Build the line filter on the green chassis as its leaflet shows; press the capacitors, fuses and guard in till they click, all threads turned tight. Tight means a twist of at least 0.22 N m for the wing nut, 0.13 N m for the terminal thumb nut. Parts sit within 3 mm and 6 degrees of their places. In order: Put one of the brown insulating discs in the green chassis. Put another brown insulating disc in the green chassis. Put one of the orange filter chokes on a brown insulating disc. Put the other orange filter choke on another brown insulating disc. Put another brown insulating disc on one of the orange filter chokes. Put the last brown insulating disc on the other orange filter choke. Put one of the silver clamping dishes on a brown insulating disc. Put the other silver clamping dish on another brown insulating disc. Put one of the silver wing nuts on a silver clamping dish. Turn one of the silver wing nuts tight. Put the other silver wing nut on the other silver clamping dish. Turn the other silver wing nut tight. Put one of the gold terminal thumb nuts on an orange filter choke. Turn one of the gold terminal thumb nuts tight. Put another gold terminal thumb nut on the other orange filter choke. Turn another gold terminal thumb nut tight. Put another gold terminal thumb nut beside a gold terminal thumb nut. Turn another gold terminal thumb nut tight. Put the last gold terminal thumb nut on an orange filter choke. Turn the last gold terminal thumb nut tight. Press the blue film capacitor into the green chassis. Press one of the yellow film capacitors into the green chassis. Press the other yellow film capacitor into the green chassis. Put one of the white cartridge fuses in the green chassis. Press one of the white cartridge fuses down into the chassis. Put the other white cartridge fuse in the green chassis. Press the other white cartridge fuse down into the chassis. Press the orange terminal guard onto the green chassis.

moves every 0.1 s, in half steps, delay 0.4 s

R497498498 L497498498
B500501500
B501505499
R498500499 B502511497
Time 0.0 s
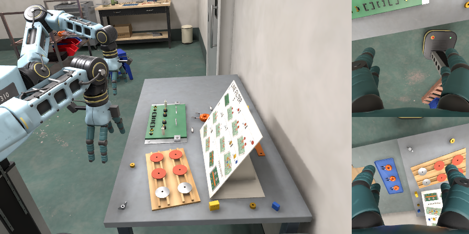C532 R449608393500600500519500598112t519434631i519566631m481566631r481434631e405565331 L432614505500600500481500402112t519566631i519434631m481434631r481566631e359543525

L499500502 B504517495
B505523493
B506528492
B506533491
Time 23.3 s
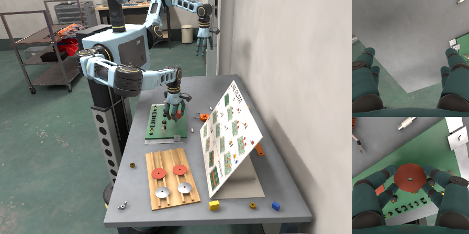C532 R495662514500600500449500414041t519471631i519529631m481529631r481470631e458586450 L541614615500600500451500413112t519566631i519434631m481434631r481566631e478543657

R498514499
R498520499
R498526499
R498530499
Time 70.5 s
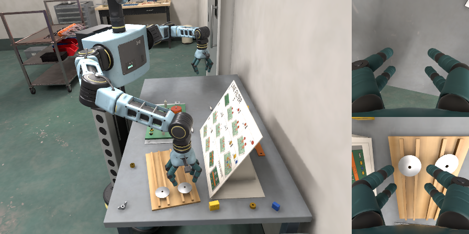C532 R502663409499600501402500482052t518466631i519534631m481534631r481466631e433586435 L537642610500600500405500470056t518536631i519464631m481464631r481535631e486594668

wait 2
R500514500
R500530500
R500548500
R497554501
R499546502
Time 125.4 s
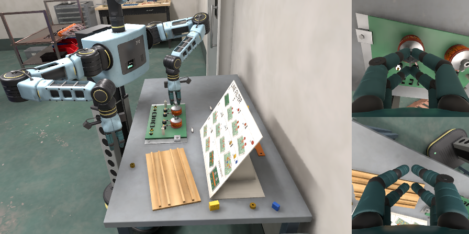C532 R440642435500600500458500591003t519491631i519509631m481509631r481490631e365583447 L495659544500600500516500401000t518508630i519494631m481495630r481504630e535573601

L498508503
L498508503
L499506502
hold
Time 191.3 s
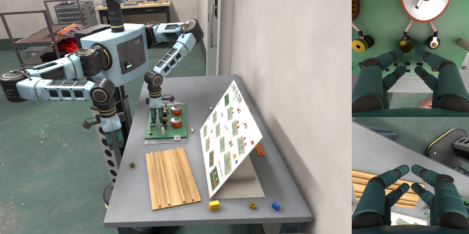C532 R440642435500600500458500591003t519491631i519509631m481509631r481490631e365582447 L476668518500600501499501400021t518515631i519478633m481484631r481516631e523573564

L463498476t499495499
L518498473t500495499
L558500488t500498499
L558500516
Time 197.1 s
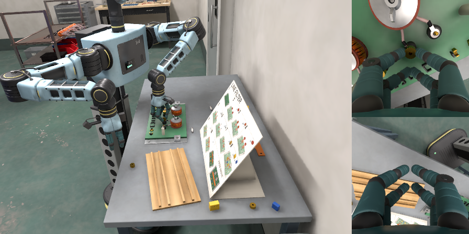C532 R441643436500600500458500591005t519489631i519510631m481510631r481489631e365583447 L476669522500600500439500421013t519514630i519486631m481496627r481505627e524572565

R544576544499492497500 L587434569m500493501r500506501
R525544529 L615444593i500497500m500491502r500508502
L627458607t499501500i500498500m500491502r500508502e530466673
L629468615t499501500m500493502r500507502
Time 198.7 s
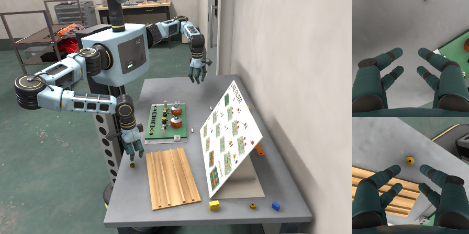C532 R453663446500600500452500588030t519477631i519523631m481523631r481477631e380585437 L531645590500600498438499422025t519520631i519480631m481480631r481520631e501587662

L506496529
hold
hold
L499500502
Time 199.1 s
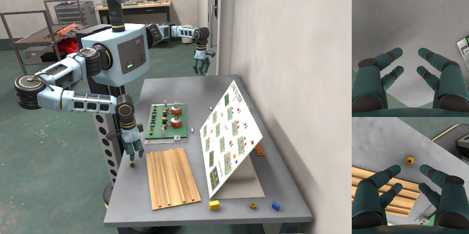C532 R453663446500600500452500588030t519477631i519523631m481523631r481477631e380585437 L537642610500600499438499422025t519520631i519480631m481480631r481520631e486595667

hold
hold
hold
R498500499 L498500499
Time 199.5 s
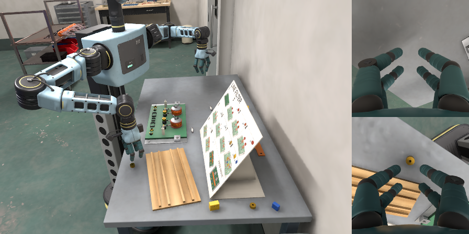C532 R453663446500600500452500588030t519477631i519523631m481523631r481477631e380585437 L537642611500600500438500421025t519520631i519480631m481480631r481520631e486595667

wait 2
L497500501
R497498501
hold
R497508501
R501526503
R501546503
R502560504
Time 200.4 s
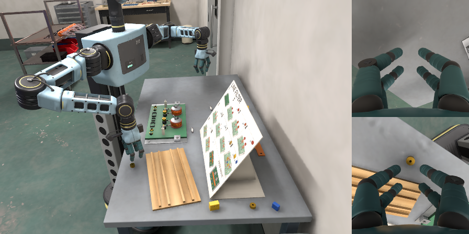C532 R453663446500600500452500588030t519477631i519523631m481523631r481477631e380585437 L537642611500600500438500421025t519520631i519480631m481480631r481520631e486595667

R499558502
R499544502
R497526501
R499512502
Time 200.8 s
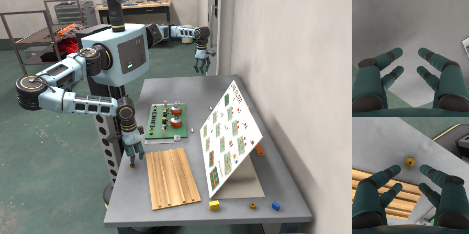C532 R453668446500600500452500588031t519477631i519523631m481523631r481477631e383587436 L537642611500600500438500421025t519520631i519480631m481480631r481520631e486595667

hold
hold
Rt500511500i500489500m500489500r500511500
Rt500503500i500494499m500495499r500505499
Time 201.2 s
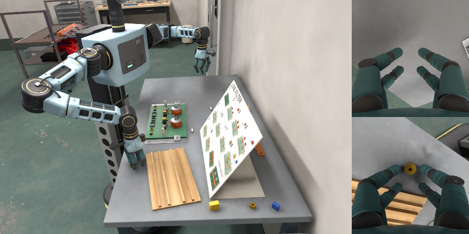C532 R453676446500600500452500588031t519477631i519523631m481523631r481477631e385588435 L537642611500600500438500421025t519520631i519480631m481480631r481520631e486595667

Rt500503500i500496500m500496500r500504500
Rt500505500i500495500m500495500r500505500
Rt500505500m500496500r500504500
Rt500501500i500499500m500498500r500502500
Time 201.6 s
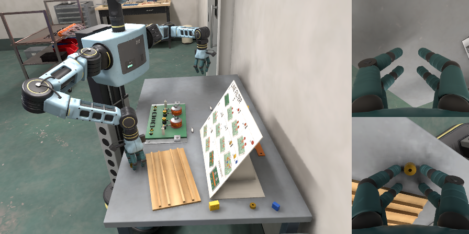C532 R453676446500600500452500588021t519482631i519519632m481519631r481481631e385588435 L537642611500600500438500421025t519520631i519480631m481480631r481520631e486595667

Rt500504498i500492497m500495498r500505498
Rt500508496i500486493m500490495r500510495
Rt500511495i500482492m500486493r500514493
Rt500510496m500490495r500510495
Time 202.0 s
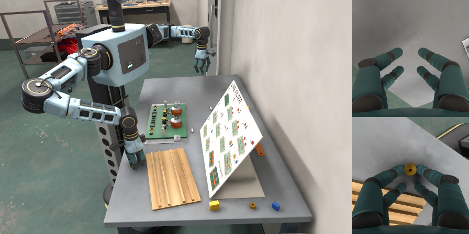C532 R453676446500600500452500588016t519484632i519517632m481514631r481486631e385588435 L537642611500600500438500421025t519520631i519480631m481480631r481520631e486595667

Rt500511496m500493497r500507497
hold
hold
R498474503500498500500
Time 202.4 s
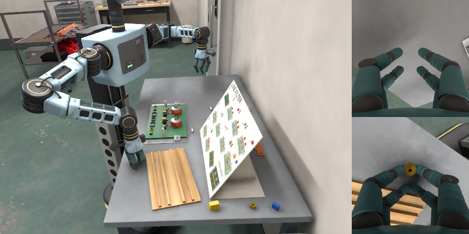C532 R453676446500600500452500588014t519485630i519515631m481506627r481494627e385588435 L537642611500600500438500421025t519520631i519480631m481480631r481520631e486595667

R503450511500494500500
R521426543500480500500
R540420579499464502500
R558434615499448502500e583506472
R569454636500440500500e621512471
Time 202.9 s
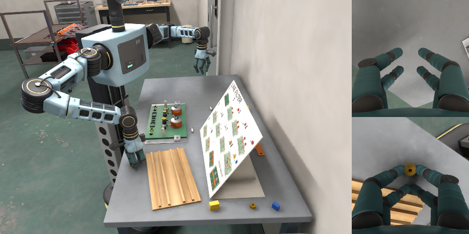C532 R453672447501600500451500587014t519485630i519515631m481506627r481494627e384587436 L537642611500600500438500421025t519520631i519480631m481480631r481520631e486595667

R574472646502434501500e651514475
R575478649502434501500e673514490
R574480650502432501500
R573482652501432498500
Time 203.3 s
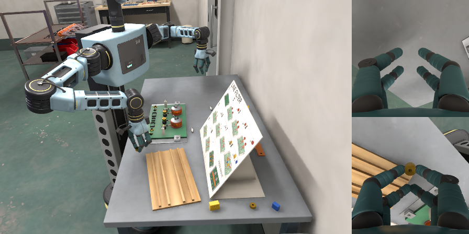C532 R462661463500600499430501572014t519485630i519515631m481506627r481494627e395588432 L537642611500600500438500421025t519520631i519480631m481480631r481520631e486594667

R573482652503432499500
R573482652503432499500
R574482650503432499500
R576482651501432498500e646502607
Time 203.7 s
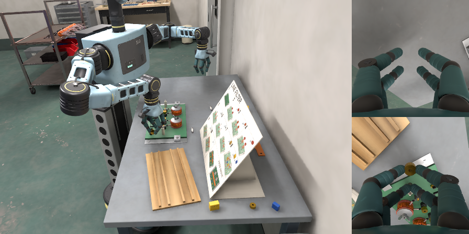C532 R475657488499600499408500539014t519485630i519515631m481506627r481494627e425590432 L537642611500600500438500421025t519520631i519480631m481480631r481520631e486595667

R576482651504432498500e628496617
R574482650504432498500
R572482649504434498500
R569482643502436497500
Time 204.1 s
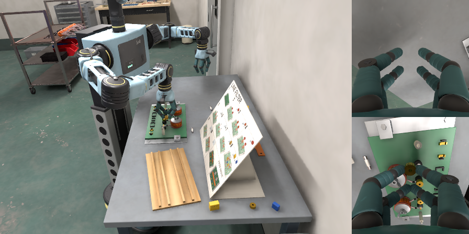C532 R488655513499600499400499500014t519485630i519515631m481506627r481494627e453592447 L537642611500600500438500421025t519520631i519480631m481480631r481520631e486595667

R557484620502446497500
R542488590502460497500
R523494551502476497500
hold
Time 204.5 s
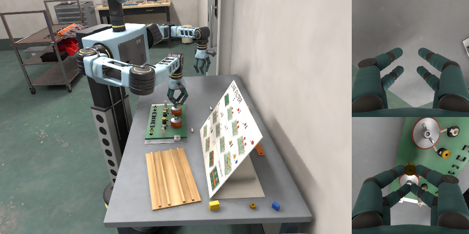C532 R501652538499600499408498462014t519485630i519515631m481506627r481494627e471591469 L537642611500600500438500421025t519520631i519480631m481480631r481520631e486594667

R501498505
hold
hold
hold
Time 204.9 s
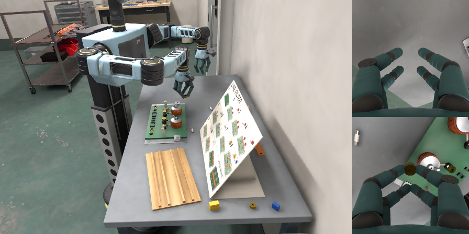C532 R507651550500600499416499445014t519485630i519515631m481506627r481494627e476590481 L537642611500600500438500421025t519520631i519480631m481480631r481520631e486594667

B500498505
B500493513
B500487524
B500481534
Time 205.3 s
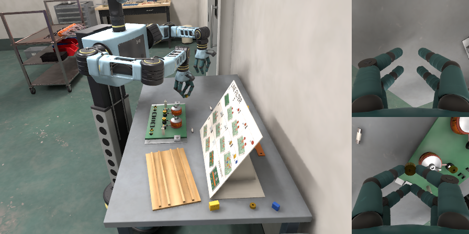C532 R507650550500600500416500445014t519485630i519515631m481506627r481494627e476590481 L537642611500600500438500421025t519520631i519480631m481480631r481520631e486594667

B501476544
B501471552
B501467560
B502464567
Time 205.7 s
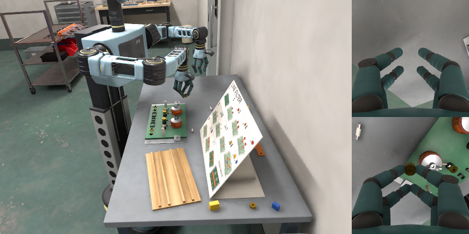C532 R506650552500600500420500440014t519485630i519515631m481506627r481494627e478590480 L532643614500600500443500418025t519520631i519480631m481480631r481520631e477594667

B503461573
B503458578
B502455582
B502454584
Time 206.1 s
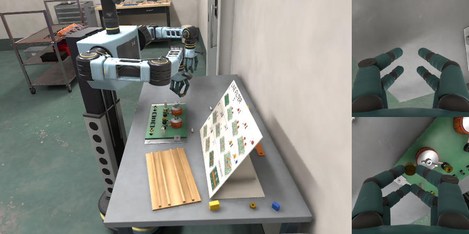C532 R500650554500600500431500428014t519485630i519515631m481506627r481494627e485590478 L516642619500600500457500409025t519520631i519480631m481480631r481520631e453594663

B503454585
B503454585
B503454584
B503456581
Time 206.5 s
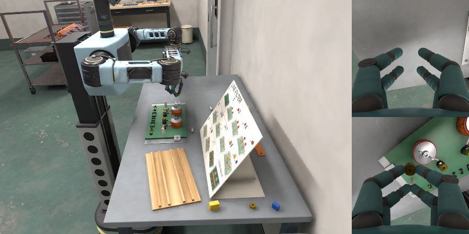C532 R492650555500600500449500414014t519485630i519515631m481506627r481494627e495590478 L492642622500600500479500402025t519520631i519480631m481480631r481520631e422594650

B503458577
B502461572
B501464566
B501469558
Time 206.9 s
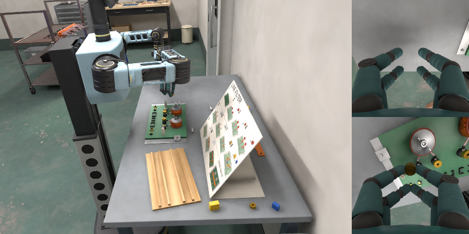C532 R484650554500600500471500404014t519485630i519515631m481506627r481494627e505590481 L468642620500600500503500400025t519520631i519480631m481480631r481520631e393594630

B501473550
B501478541
B501483532
B500488522
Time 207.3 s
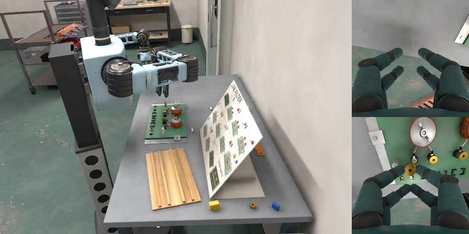C532 R478650552500600500490500400014t519485630i519515631m481506627r481494627e512590484 L449642613500600500523500403025t519520631i519480631m481480631r481520631e373594609

B500493511
hold
hold
R499502497
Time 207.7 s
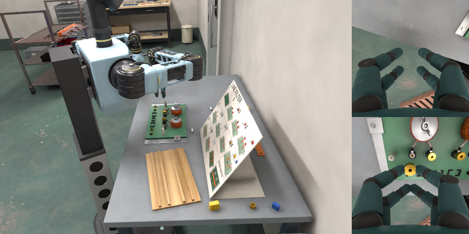C532 R475650551500600500500500400014t519485630i519515631m481506627r481494627e516590487 L441642609500600500532500405025t519520631i519480631m481480631r481520631e365594597

R499516495
R499534490
R500556488500502500500
R498568487
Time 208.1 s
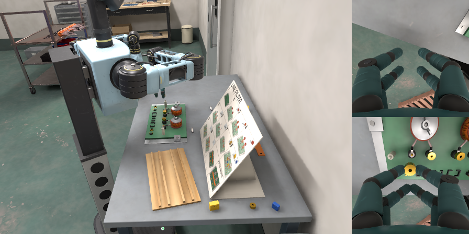C532 R475651551500600500501500400014t519485630i519515631m481506627r481494627e516590486 L440643609500600500532500405025t519520631i519480631m481480631r481520631e365594596

R497562489
R499544490500502500500
R500524493
hold
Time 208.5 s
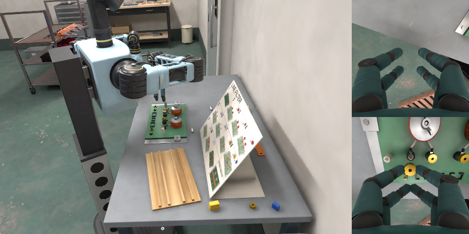C532 R475659550500600500500500400014t519485630i519515631m481506627r481494627e516594486 L440642609500600500532500405025t519520631i519480631m481480631r481520631e365594596

hold
hold
hold
hold
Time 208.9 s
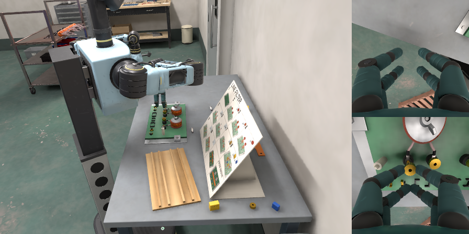C532 R475665549500600499499499400014t519485630i519515631m481506627r481494627e516597485 L440642609500600500532500405025t519520631i519480631m481480631r481520631e365594596

hold
R500498496
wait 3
R502502501
R506506506
R504510505
R502510504
R498510499
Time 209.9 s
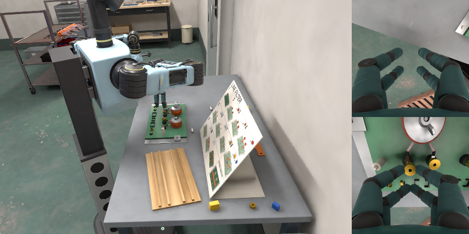C532 R475665549500600500499500400014t519485630i519515631m481506627r481494627e516597485 L440642609500600500532500405025t519520631i519480631m481480631r481520631e365594596

R499510497
R499508497
R501506498
hold
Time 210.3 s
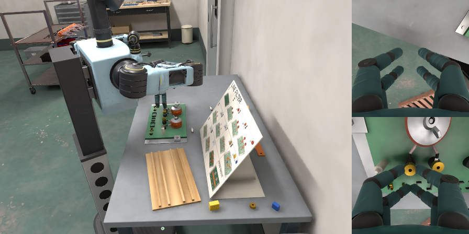C532 R476667550500600499499499400014t519485630i519515631m481506627r481494627e515597486 L440642609500600500532500405025t519520631i519480631m481480631r481520631e365594596

R499500497
hold
hold
Rt500505499i500491497m500497499r500503499
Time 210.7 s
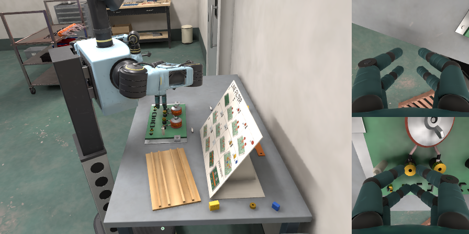C532 R476668550500600500499500400014t519485630i519515631m481506627r481494627e515598486 L440642609500600500532500405025t519520631i519480631m481480631r481520631e365594596

Rt500499500i500499500m500501500r500501500
Rt500498500i500502500m500502500r500498500
Rt500496500i500504500m500504500r500496500
hold
Rt500499500m500502500
Rm500506502r500494502
Ri500501500m500507502r500492502
R488500497t500499500m500508502r500492502
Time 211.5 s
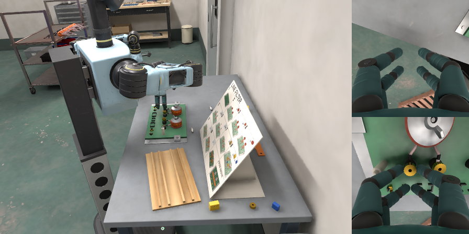C532 R476668550500600500499500400022t519481631i519518631m481510628r481491628e515598486 L440642609500600500532500405025t519520631i519480631m481480631r481520631e365594596

R469500498m500506502r500494502
R462500498t500503499i500495498m500498500r500502500
R472498497t500513496i500480493m500482494r500518494
Rt500502499i500495498m500497499r500504499
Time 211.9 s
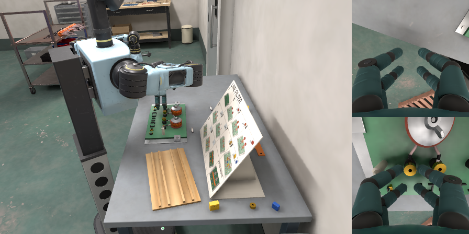C532 R475668550500600500499500400023t519481631i519520631m481516630r481484630e515598486 L440642609500600500532500405025t519520631i519480631m481480631r481520631e365594596

Rt500511496i500482493m500483493r500517493
R499500497t500495502i500506503m500506503r500494503
Rt500504499i500494498m500494498r500506498
R499500495t500495503i500511505m500509504r500491504
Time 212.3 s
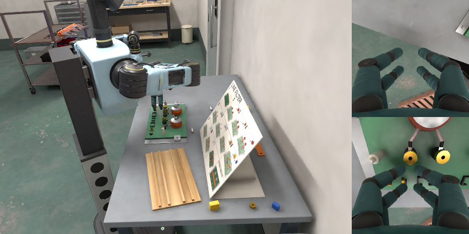C532 R470668550500600500499500400005t519488629i519508628m481508628r481492628e513598488 L440642609500600500532500405025t519520631i519480631m481480631r481520631e365594596

R497498485i500508503
R521498480
R560498482
R575500498
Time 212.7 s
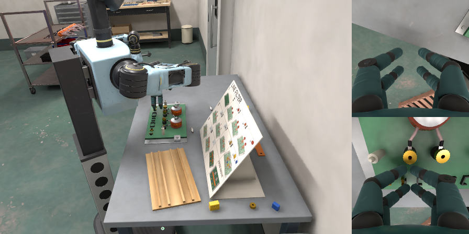C532 R470668550500600500499500400003t519488629i519507628m481508628r481492628e513598488 L440642609500600500532500405025t519520631i519480631m481480631r481520631e365594596

R561500522
R511500529t501507498
R448498525
R422498503
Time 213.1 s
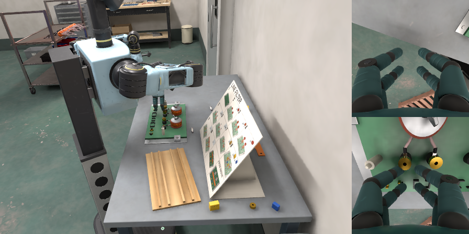C532 R477668548500600500499500400021t518478633i519515631m481515631r481485631e517598484 L440642609500600500533500405025t519520631i519480631m481480631r481520631e365594596

R435498476503500499500
R488498465i500492498
R553500469
R578500490i500499500
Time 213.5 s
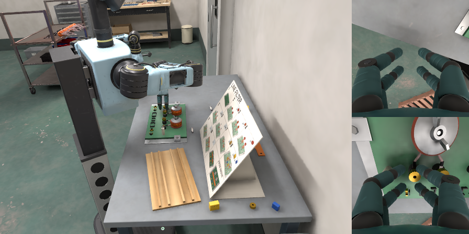C532 R474668552500600499499499400022t519485631i519523633m481516631r481485631e513598488 L441642608500600500532500405025t519520631i519480631m481480631r481520631e365594596

R563500519t500501500
R509500528
R445498526
R419498504
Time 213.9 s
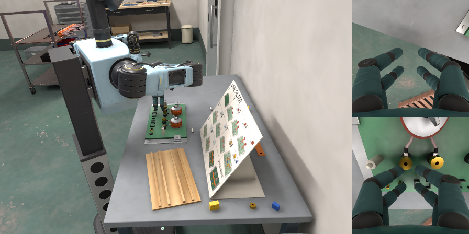C532 R477668548501600501499501400021t518479632i519515631m481516631r481485631e517598484 L440642609500600500533500405025t519520631i519480631m481480631r481520631e365594596

R435498476
R491498464i500492498
R555500470i500497499
R579500491
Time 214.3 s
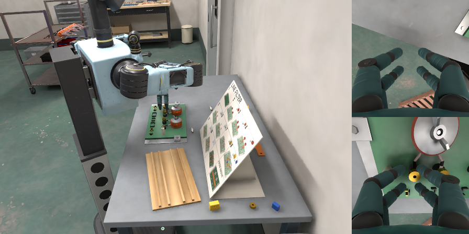C532 R474668552500600500499500400022t518485631i519523633m481516631r481485631e513598488 L441642608500600500532500405025t519520631i519480631m481480631r481520631e365595596

R561500519
R509500528t501507498
R444498525t501502499
R420498502
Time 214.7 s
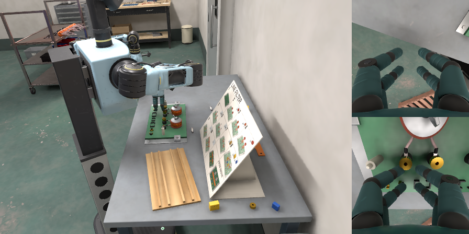C532 R477668548500600501499501400021t518479633i519516631m481516631r481485631e517597484 L440642609500600500533500405025t519520631i519480631m481480631r481520631e365594596

R435498476
R492498465i500492498
R555498470
R578500490i500499500
